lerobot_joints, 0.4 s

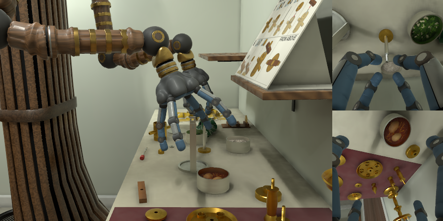R joints -78 -40 60 113 16 -72 46, 559 -401 976, 40 -13 -91, 86 -28 42, 195, tips 0 -110 179, 109 0 179, 0 109 179, -109 0 179. L joints -26 2 -3 101 -9 -89 -17, 571 24 958, 28 3 -96, -68 71 -17, 40, tips 0 30 179, 30 0 179, 0 -30 179, -30 0 179. Torso joints 648. Camera 588 -1237 1209, -13 97 -19, 99 13 -2
{"right_j1.pos": -78.3, "right_j2.pos": -40.4, "right_j3.pos": 59.9, "right_j4.pos": 112.6, "right_j5.pos": 16.0, "right_j6.pos": -71.6, "right_j7.pos": 46.3, "right_grip.pos": 100, "right_thumb_x.pos": 0.0, "right_thumb_y.pos": -109.6, "right_thumb_z.pos": 178.9, "right_index_x.pos": 109.4, "right_index_y.pos": 0.0, "right_index_z.pos": 179.0, "right_middle_x.pos": 0.0, "right_middle_y.pos": 109.4, "right_middle_z.pos": 179.0, "right_ring_x.pos": -109.4, "right_ring_y.pos": 0.0, "right_ring_z.pos": 179.0, "left_j1.pos": -25.8, "left_j2.pos": 1.8, "left_j3.pos": -3.0, "left_j4.pos": 101.0, "left_j5.pos": -9.3, "left_j6.pos": -89.2, "left_j7.pos": -17.5, "left_grip.pos": 20, "left_thumb_x.pos": 0.0, "left_thumb_y.pos": 29.6, "left_thumb_z.pos": 178.9, "left_index_x.pos": 29.7, "left_index_y.pos": 0.4, "left_index_z.pos": 179.0, "left_middle_x.pos": 0.2, "left_middle_y.pos": -29.9, "left_middle_z.pos": 179.0, "left_ring_x.pos": -29.7, "left_ring_y.pos": 0.0, "left_ring_z.pos": 179.1, "t1.pos": 647.7}

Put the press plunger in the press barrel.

{"right_j1.pos": -78.3, "right_j2.pos": -40.4, "right_j3.pos": 59.9, "right_j4.pos": 112.6, "right_j5.pos": 16.0, "right_j6.pos": -71.6, "right_j7.pos": 46.3, "right_grip.pos": 100, "right_thumb_x.pos": 0.0, "right_thumb_y.pos": -109.6, "right_thumb_z.pos": 178.9, "right_index_x.pos": 109.4, "right_index_y.pos": 0.0, "right_index_z.pos": 179.0, "right_middle_x.pos": 0.0, "right_middle_y.pos": 109.4, "right_middle_z.pos": 179.0, "right_ring_x.pos": -109.4, "right_ring_y.pos": 0.0, "right_ring_z.pos": 179.0, "left_j1.pos": -25.7, "left_j2.pos": 1.8, "left_j3.pos": -2.9, "left_j4.pos": 99.4, "left_j5.pos": -9.2, "left_j6.pos": -87.6, "left_j7.pos": -17.4, "left_grip.pos": 20, "left_thumb_x.pos": 0.0, "left_thumb_y.pos": 29.6, "left_thumb_z.pos": 179.3, "left_index_x.pos": 30.1, "left_index_y.pos": 0.3, "left_index_z.pos": 179.2, "left_middle_x.pos": 0.2, "left_middle_y.pos": -30.0, "left_middle_z.pos": 179.3, "left_ring_x.pos": -30.1, "left_ring_y.pos": -0.1, "left_ring_z.pos": 179.3, "t1.pos": 647.7}
